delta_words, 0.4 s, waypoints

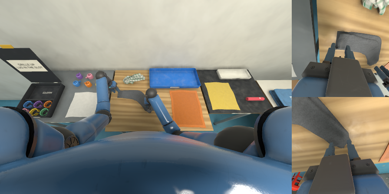R 36 786 313, 0 100 0, 100 0 2, 42. L -274 782 462, 24 97 1, 97 -24 2, 34. Base. Head 0 63. Camera 1623, 0 89 45, 100 0 0

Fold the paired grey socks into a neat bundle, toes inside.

R left 3 up 4 away 3 cw 32 L right 5 up 1 tipleft 4 E499499
